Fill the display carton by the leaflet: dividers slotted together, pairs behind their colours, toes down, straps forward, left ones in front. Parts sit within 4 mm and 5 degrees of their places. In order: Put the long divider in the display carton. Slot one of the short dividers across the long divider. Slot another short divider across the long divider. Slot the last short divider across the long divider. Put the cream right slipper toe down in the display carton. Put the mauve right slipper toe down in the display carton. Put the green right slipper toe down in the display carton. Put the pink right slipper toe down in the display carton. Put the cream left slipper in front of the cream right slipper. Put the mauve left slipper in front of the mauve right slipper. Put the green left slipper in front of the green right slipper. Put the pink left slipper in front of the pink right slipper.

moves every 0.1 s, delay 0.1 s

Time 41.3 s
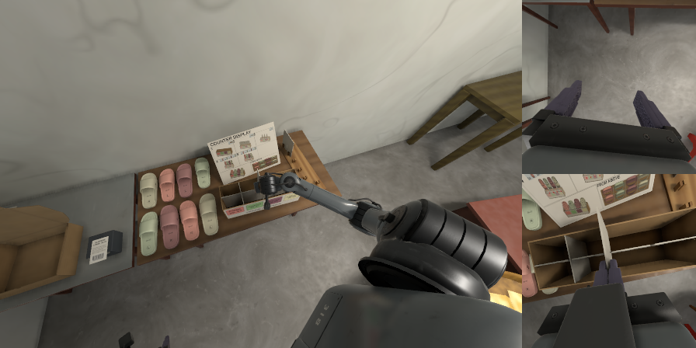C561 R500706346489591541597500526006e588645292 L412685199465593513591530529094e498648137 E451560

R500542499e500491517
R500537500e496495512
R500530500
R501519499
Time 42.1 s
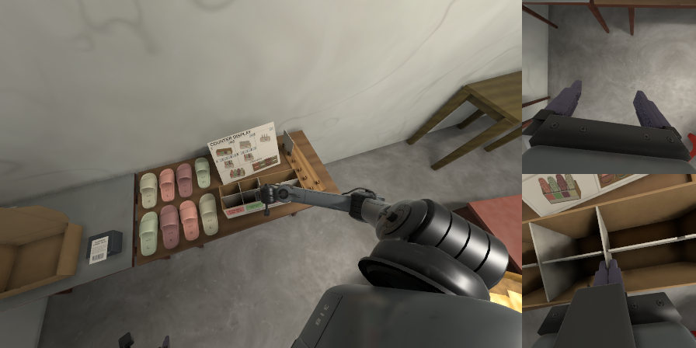C561 R500726346488590541597501526006e586642298 L412685199465593513591530529094e499648137 E451560

hold
hold
R500501499500500499532
hold
hold
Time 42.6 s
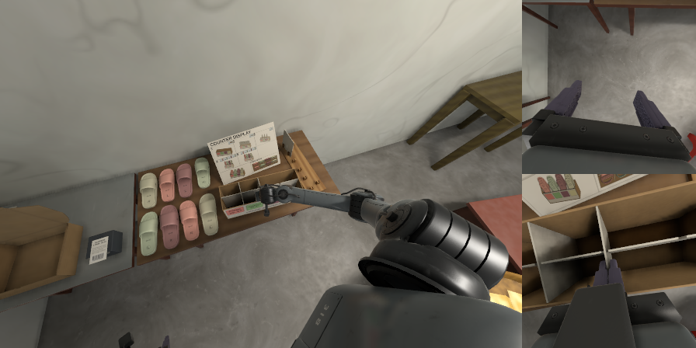C561 R500726346489590541597500526006e586643298 L412685199465593513591530529094e499648137 E451560

hold
hold
R500500501
R500493501
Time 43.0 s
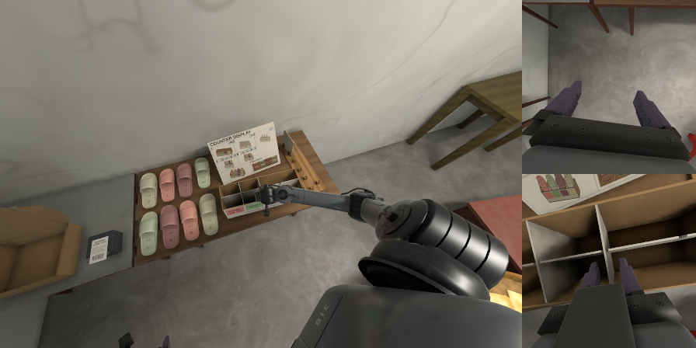C561 R500727345489591541597500526038e586643298 L412685199465593513591530529094e499648137 E451560

R500479500
R501466503
R504458508500499500500
R508454517e503505488
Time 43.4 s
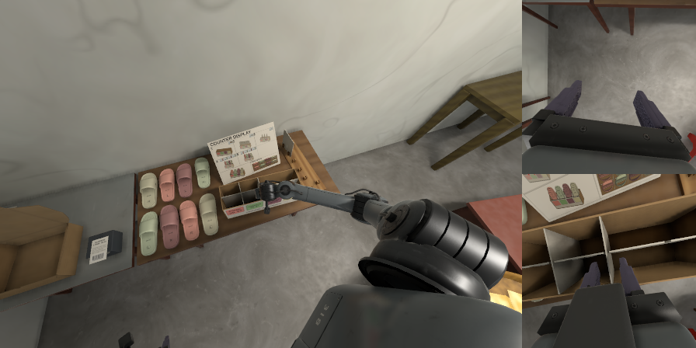C561 R500713347488590541596500527038e589643295 L412685199465593513591530529094e499648137 E451560

R514453530500498500500e494509486
R520455541500498499500e484511486
R523461545500498499500e475510492
R524465548500498499500e469507503
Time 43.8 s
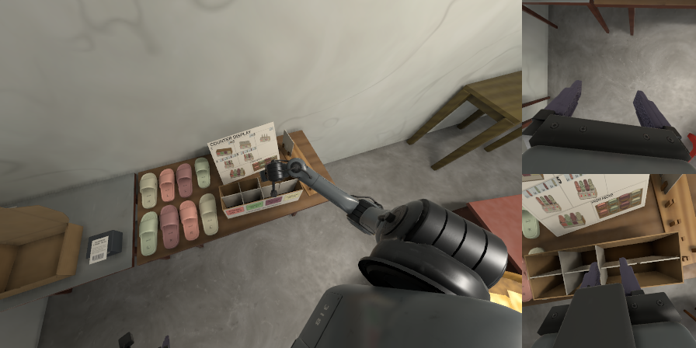C561 R508694363487590541596500530038e583647290 L412685199465593513591530529094e499648137 E451560

R525467550500498499500e468502514
R525468550500498499500e470495523
R525468550e468492525
R525469551500498499500e465491524
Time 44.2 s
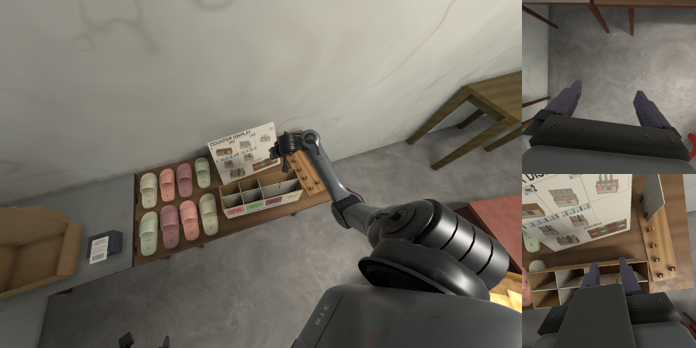C561 R520680385487591540595499532038e569646298 L412685199465593513591530529094e499648137 E451560

R525470551500498499500e467488525
R525471551500498499500e477483528
R526471552501498499500e493476534
R527472553501498499500
